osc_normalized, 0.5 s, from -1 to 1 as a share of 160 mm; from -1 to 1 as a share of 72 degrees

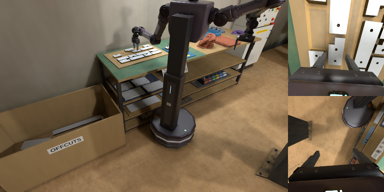R 301 -412 1092, 0 0 -100, 0 100 0, 110. L 200 667 900, 0 0 -100, -38 -93 0, 63. Base. Camera -1300 -498 1635, 65 46 -61, 57 -82 0

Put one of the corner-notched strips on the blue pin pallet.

[0.000, 0.000, 0.000, 0.000, 0.000, 0.000, -1.00, 0.003, 0.002, -0.146, 0.000, 0.000, 0.003, -0.15, 0.000, 0.000, 0.000]
